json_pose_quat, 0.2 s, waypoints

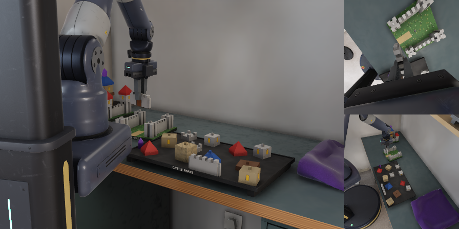R 532 -7 901, 3 3 -100, 86 -51 0, 13. Base. Camera -829 -439 1202, 94 22 -25, 23 -97 1
{"arm": {"position": [0.532, -0.007, 0.901], "rotation": [0.008, -0.868, -0.496, -0.019], "gripper": 0.013}, "base": [0.000, 0.000, 0.000]}

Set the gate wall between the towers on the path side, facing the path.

{"arm": {"position": [0.556, 0.010, 0.892], "rotation": [0.013, -0.826, -0.563, -0.022], "gripper": 0.000}}
